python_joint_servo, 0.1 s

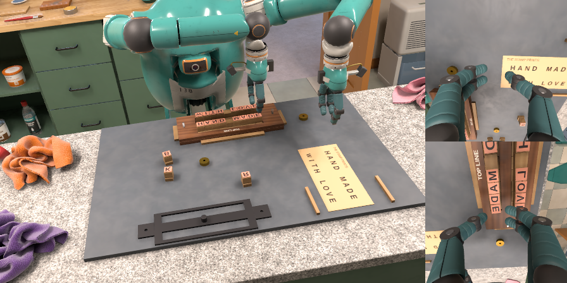R joints 134 18 -81 79 108 -88 -90, 412 152 956, 0 -1 -100, -100 2 0, 31, tips 0 -24 146, 12 23 147, -12 23 147. L joints 127 83 -94 93 -72 87 34, 534 327 965, 1 0 -100, 100 -2 1, 30, tips 0 24 146, 12 -23 147, -12 -23 147. Torso joints 392. Base. Camera 1439 -65 1605, -80 6 -60, 14 99 -9
right.servo_j([2.343, 0.320, -1.407, 1.383, 1.892, -1.528, -1.563])
right.gripper.move(0.031)
right.move_thumb(0.000, -0.024, 0.146)
right.move_index(0.012, 0.023, 0.147)
right.move_middle(-0.012, 0.023, 0.147)
left.servo_j([2.214, 1.454, -1.645, 1.629, -1.256, 1.525, 0.597])
left.gripper.move(0.030)
left.move_thumb(0.000, 0.024, 0.146)
left.move_index(0.012, -0.023, 0.147)
left.move_middle(-0.012, -0.023, 0.147)
torso.move(0.392)
base.move(0.000, 0.000, 0.000)

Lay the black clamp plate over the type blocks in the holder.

right.servo_j([2.343, 0.322, -1.407, 1.388, 1.892, -1.527, -1.560])
right.move_index(0.012, 0.024, 0.147)
right.move_middle(-0.012, 0.024, 0.147)
left.servo_j([2.216, 1.455, -1.644, 1.633, -1.256, 1.526, 0.600])
left.gripper.move(0.031)
left.move_middle(-0.012, -0.022, 0.147)
base.move(-0.001, -0.001, 0.007)
